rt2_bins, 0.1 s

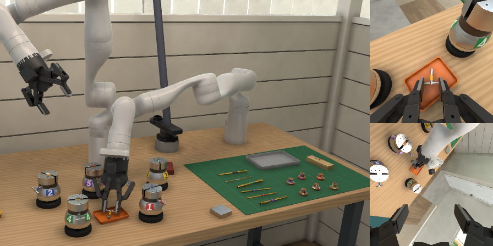R 259 -572 342, 61 32 -72, 51 53 67, 85. L 375 -449 31, 46 -35 -82, -61 -79 0, 29. Camera 1543 -1055 747, -76 56 -32, 58 81 6

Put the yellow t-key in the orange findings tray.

0 128 128 128 128 128 128 1 128 128 128 128 128 128 139
